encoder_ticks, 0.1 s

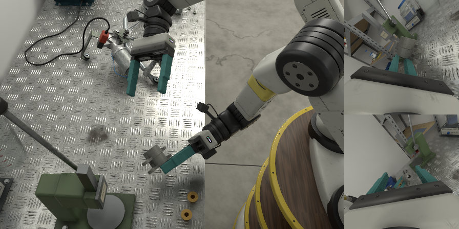R joints 16 33 2 86 58 83 89, 654 -89 247, 8 93 -36, 85 -25 -46, 90. L joints -35 44 4 127 -104 84 -77, 598 50 95, 79 58 -21, 14 -50 -85, 18. Camera 544 435 848, 5 -60 -80, -100 -7 -2
2236,2423,2069,3026,2712,2991,3058,90,1647,2553,2090,3490,868,3001,1169,18

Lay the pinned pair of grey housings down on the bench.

2237,2422,2069,3024,2712,2994,3059,90,1624,2584,2094,3445,919,3011,1057,0
